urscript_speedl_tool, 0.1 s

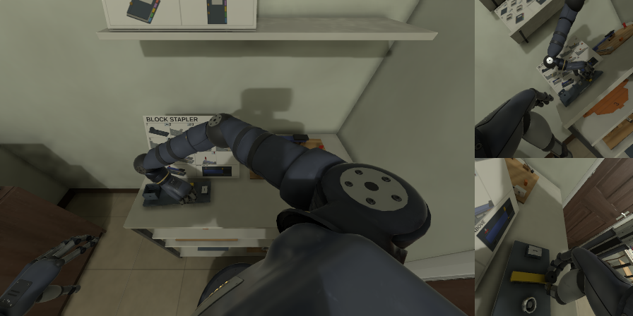R -210 620 314, 0 100 0, 94 0 -35, 18, tips 15 31 124, 24 65 125, 6 64 124, -10 40 65, -21 39 59. L -413 511 61, 7 91 42, -15 42 -89, 96, tips 15 12 123, 21 -106 124, 4 -106 125, -13 -107 122, -28 -104 102. Base. Head -41 49. Camera 1467, 0 76 65, 100 0 0

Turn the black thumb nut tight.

speedl(in_tool([0.009, -0.001, 0.003, 0.01, 0.00, 1.93]), a=5) # right
rq_move(249) # right
set_thumb([0.000, 0.000, 0.000]) # right
set_index([0.000, 0.000, 0.000]) # right
set_middle([0.000, 0.000, 0.000]) # right
set_ring([0.000, 0.000, -0.012]) # right
set_little([0.006, 0.000, -0.011]) # right
speedl(in_tool([0.000, 0.000, 0.000, 0.00, 0.00, 0.00]), a=5) # left
rq_move(0) # left
set_thumb([0.000, 0.000, 0.000]) # left
set_index([0.000, 0.000, 0.000]) # left
set_middle([0.000, 0.000, 0.000]) # left
set_ring([0.000, 0.000, 0.000]) # left
set_little([0.000, 0.000, 0.000]) # left
set_base([0.000, 0.000, 0.00])
set_head([0.00, 0.00])
